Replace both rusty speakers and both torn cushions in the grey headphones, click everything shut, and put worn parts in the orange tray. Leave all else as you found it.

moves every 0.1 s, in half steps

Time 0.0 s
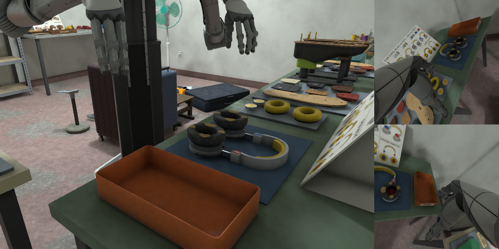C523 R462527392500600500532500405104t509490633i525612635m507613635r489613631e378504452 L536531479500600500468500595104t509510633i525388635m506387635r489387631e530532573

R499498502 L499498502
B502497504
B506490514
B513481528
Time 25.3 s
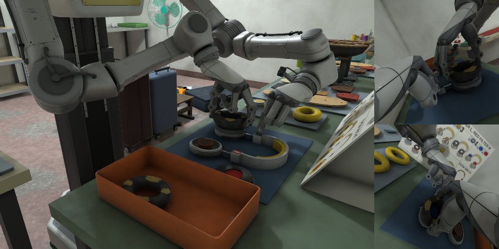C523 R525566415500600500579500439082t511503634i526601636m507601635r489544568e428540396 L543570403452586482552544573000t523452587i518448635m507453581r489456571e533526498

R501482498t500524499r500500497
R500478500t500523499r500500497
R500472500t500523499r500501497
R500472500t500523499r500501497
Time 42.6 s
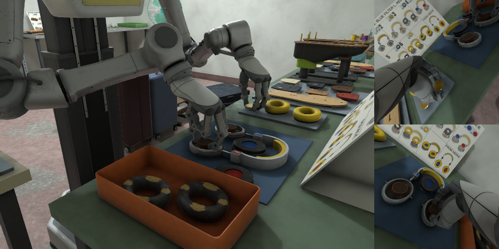C523 R508571393500600500579500438029t515529634i526574635m507573635r489544566e405539384 L549572458500600500447500585029t515472634i526427635m507427635r489456565e499550553

R488454484t501514497r500501497 L498484500t501485496r500499497
R474446467t501515497r500501497e483476465 L498470499t501485496r500499497
R458448446t501515497i499493499r500501497e463466455 L490456486500498500500t501485496
R446454431500498500500t501515497e444462454 L478450468500494500500t501485496r500499498
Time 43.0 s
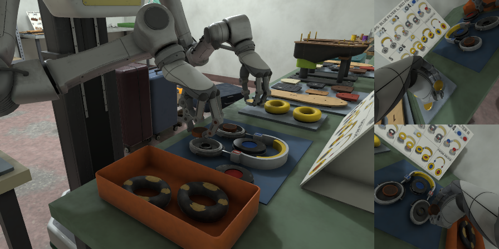C523 R503561386500600500579500438029t515528634i526574635m507573635r489545562e401534378 L548567457500600500446500584029t515472634i526427635m507427635r489455561e500550551

R440466420t501515496r500501498e430462457 L461466441500490500500t501485496
R439478418t501515496e425460462 L448490420500488500500t501485496r499498499
R443496423t501515496r500502499e426464472 L443500409500486500500t501485496
R449516434t501514496 L443500409500486500500t501485496e506500422
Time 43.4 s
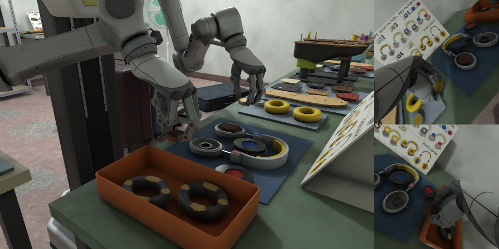C523 R491556369500600500579500439029t515529634i526574636m507573635r489546560e385526370 L538563441500600500439500579029t515472634i526427635m507427635r489453560e497553534

R467540458t501514496 L443500409500486500500t501485496e540488437
R486558485t501514496 L446500410500486500500t501485496e555478438
R498560499t501514496 L446502410500486500500t501485496e553474430
R500552502t501514496 L444502413498486500500t500485496e551468422
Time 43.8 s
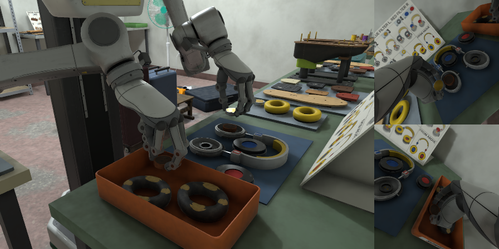C523 R487567363500600500579500439029t515529634i526574636m507573635r489547560e378526372 L526563421500600501431500572029t515472634i526427635m507427635r488453560e506549519

R499538502t501514496 L444500411498488500500t500485496e541466414
R499522502t501511497i499494498m500495498 L444498411499488502500t500485496e507472408
R499508502t500504499i500498499m500498499 L445498414499486502500t500485496e474480408
Rt500499500i500501500m500501500 L448500422498488500500t500485496e461484415
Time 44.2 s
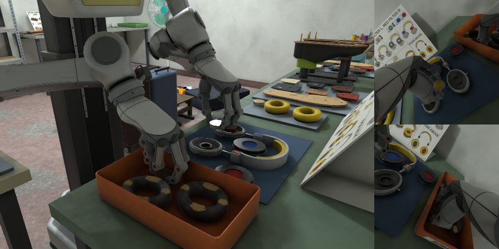C523 R486573363500600500579500439030t515528634i526574635m507574635r489547560e378528374 L514564401500600501423500564029t515472634i526427635m507427635r488453560e508543500

L464510443498492500500t500485496e468490442
R501496504i500501500m500501500 L478518468498496500500t500485496e480496470
Rt500499500i500501500m500501500 L491512490498498500500t500485496
Rt500497500i500503500m500503500 L498502500t500485496
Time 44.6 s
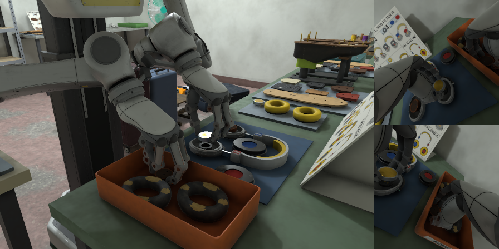C523 R486573363500600500579500439033t515526634i526576635m507575635r489547560e378529374 L509567392500600500421500561029t515472634i526427635m507427635r488453560e503542492

Rt499493500i500507500m500507500r500499503 Lt500485496
Rt499494500i500506500m500506500r500497507 Lt500485496
Rr500497507 Lt500485496
Rr500498507 Lt500485496
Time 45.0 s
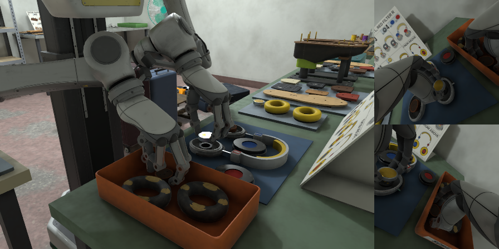C523 R486573363500600500579500439045t514520634i526582635m507582635r489544566e378529374 L509567393500600500421500561029t515472634i526427635m507427635r488453560e503542492

L501498504t500485496
Rr500500503 Lt500485496
L501498504t500485496
Rr500500501 Lt500485496
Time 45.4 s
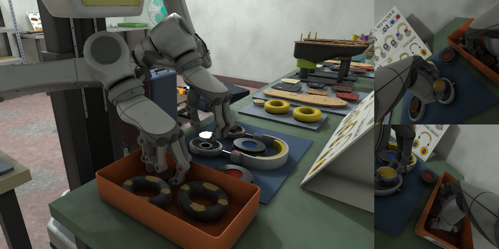C523 R486573363500600500579500439046t514520634i526582635m507582635r489544571e378529374 L509567393500600500421500561029t515472634i526427635m507427635r488453560e504542492

Lt500485496
Lt500485496
L499504502t500485496
L497512505t500485496
L497516505500502498500t500485496
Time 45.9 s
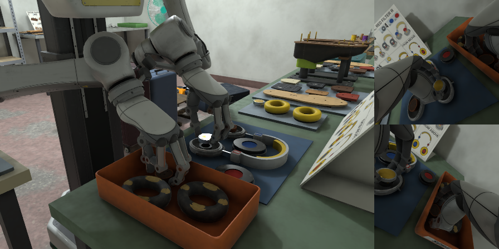C523 R486573363500600500579500439046t514520634i526582635m507582635r489544571e378529374 L509568393499600500421499561029t515472634i526427635m507427635r488453560e503542493

R501496504 L497516505t500485496
L499514504t500485496
L499514502t500485496
L499510502t500485496
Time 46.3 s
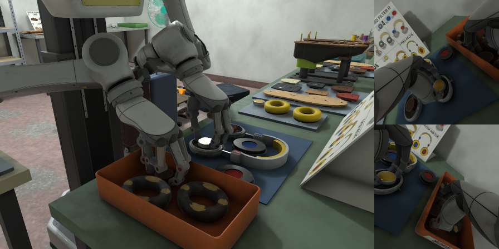C523 R487573363502600499580498440046t514520634i526582635m507582635r489544571e377529375 L509571393498600499422499562029t515472634i526427635m507427635r488453560e503543494

Lt500486496
L499502502t500485496
Lt500485496
Lt500485496
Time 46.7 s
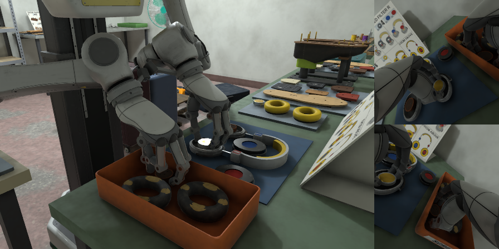C523 R486573364502600500580498440046t514520634i526582635m507582635r489544571e377529375 L508571393498600499422499562029t515472634i526427635m507427635r488453560e503543495

L499498502t500485496
L499490502t500485496
L499484502t500485496
L498480500t500485496
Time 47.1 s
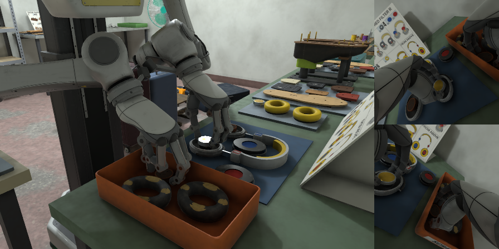C523 R487573363501600500580499440046t514520634i526582635m507582635r489544571e377528374 L509569393499600499422500562029t515472634i526427635m507427635r488453560e503543494

L498486500t500485496
Lt500485496
L499496502t500485496
Lt500485496
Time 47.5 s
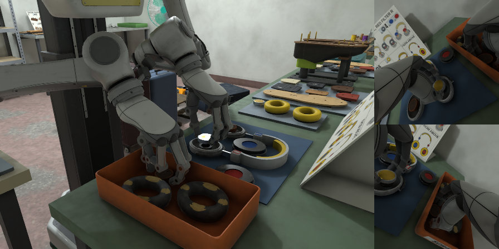C523 R487573364501600501580500440046t514520634i526582635m507582635r489544571e377528374 L508568393500600499422500562029t515472634i526427635m507427635r488453560e503543494

R500498502 Lt500485496
L500502502t500485496
L500508502501498498500t500485496
L500512502t500485496
L500512502503498497500t500485496
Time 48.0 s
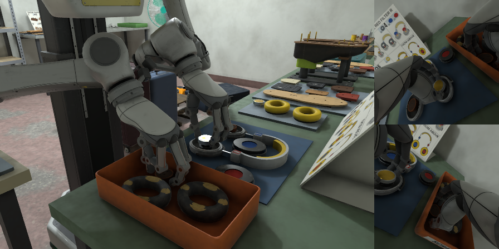C523 R487573363501600500580499440046t514520634i526582635m507582635r489544571e377529374 L509569393499600499422500562029t515472634i526427635m507427635r488453560e503543494

L500512502t500485496
L499510502t500485496
L499508502t500485496
Lt500485496
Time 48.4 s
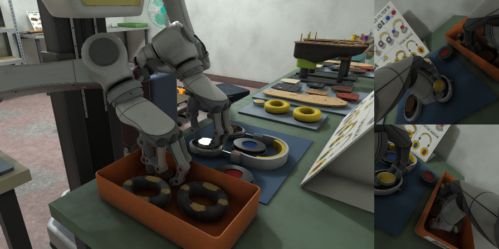C523 R487573363502600500580499440046t514520634i526582635m507582635r489544571e377529374 L509571393498600499422499562029t515472634i526427635m507427635r488453560e503543494

Lt500485496
Lt500485496
Lt500485496
L499498502t500485496
L499490502t500485496
L498484500t500486496
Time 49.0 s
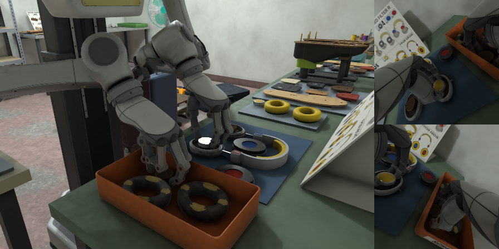C523 R487573363502600501580499440046t514520634i526582635m507582635r489544571e377528374 L509570393498600500422499562029t515472634i526427635m507427635r488453560e503543494

L498482500t500486496
L498486500t500486496
Lt501485497
L500496502t501485497
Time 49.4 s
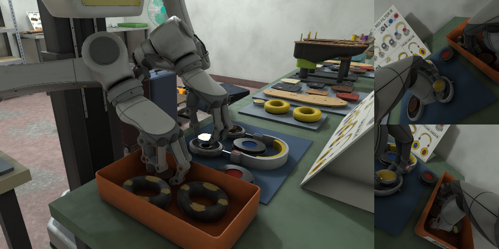C523 R487573363501600501580500440046t514520634i526582635m507582635r489544571e377528374 L508568393500600500421500562029t515472634i526427635m507427635r488453560e502543493

Lt501485497
Lt501485496
L500502502t501485496
L501508504t501485496
L501512504t501485496
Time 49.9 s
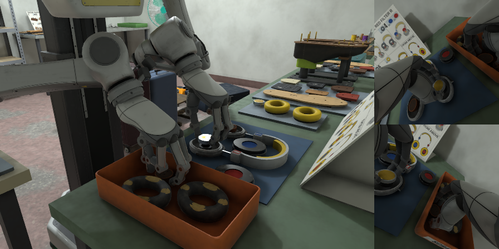C523 R487573363501600501580500440046t514520634i526582635m507582635r489544571e377529374 L509568393499600500421500562029t515472634i526427635m507427635r488453560e503543493

L501512504t501485496e503496497
L499510502501498496500t501485496
L500510502t501485496
L499508502t501485496
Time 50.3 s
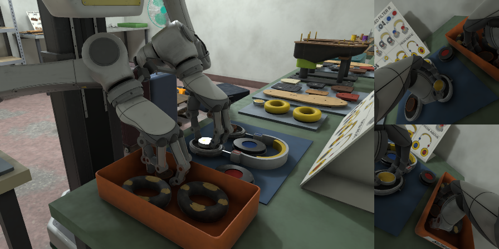C523 R487573363501600500580499440046t514520634i526582635m507582635r489544571e377528374 L509571393499600499422499562029t515472634i526427635m507427635r488453560e503543495

L499504502t501485496
Lt501485496
Lt501485496
Lt501485496
L500498502t501485496
L500492502t501485496
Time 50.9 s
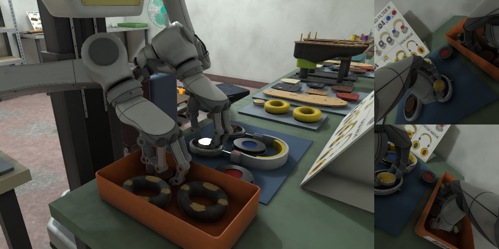C523 R487573363502600500580499440046t514520634i526582635m507582635r489544571e377528374 L509571393499600499422499562029t515472634i526427635m507427635r488453560e503543495

L499486502t501485496
L499482502t501485496
L498484500t501485496
Lt501485496
